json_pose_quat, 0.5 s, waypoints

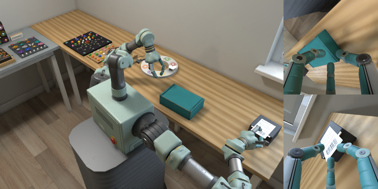R 530 -428 94, 95 -2 -30, -30 -5 -95, 31, tips 0 -24 147, 20 12 147, -20 12 147. L 423 197 160, 0 -42 -91, 0 91 -42, 28, tips 0 22 147, 19 -11 146, -19 -11 146. Base. Camera -368 -667 1032, 46 59 -66, 78 -63 -3
{"right": {"position": [0.530, -0.428, 0.094], "rotation": [0.400, -0.582, 0.559, -0.434], "gripper": 0.031, "thumb": [0.000, -0.024, 0.147], "index": [0.020, 0.012, 0.147], "middle": [-0.020, 0.012, 0.147]}, "left": {"position": [0.423, 0.197, 0.160], "rotation": [0.000, -0.002, 0.976, -0.217], "gripper": 0.028, "thumb": [0.000, 0.022, 0.147], "index": [0.019, -0.011, 0.146], "middle": [-0.019, -0.011, 0.146]}, "base": [0.000, 0.000, 0.000]}

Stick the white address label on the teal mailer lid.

{"right": {"position": [0.505, -0.425, 0.070], "rotation": [0.475, -0.550, 0.520, -0.449], "gripper": 0.032, "thumb": [0.000, -0.025, 0.146]}, "left": {"rotation": [0.001, -0.002, 0.976, -0.218], "middle": [-0.019, -0.011, 0.147]}}
